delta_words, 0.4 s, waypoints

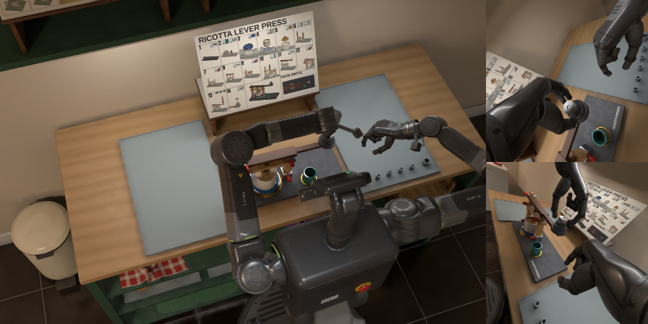R 442 1528 975, -36 93 -12, -82 -25 51, 15, tips 15 26 124, 15 69 125, 7 43 74, -10 41 66, -22 39 60. L 295 1471 992, -4 100 -1, -40 -3 -92, 37, tips 15 -21 124, 24 -73 125, 6 -73 125, -10 -40 66, -22 -40 58. Base. Camera 1708, 1 86 51, 100 -1 0

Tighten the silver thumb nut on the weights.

R right 0 open 1t500500500i500500500m500500500r500500499l500500500 L right 1 up 1 away 1 tipaway 2 ccw 45 open 1t500501500i500500500m500500500r500500499l500501501 B500500500
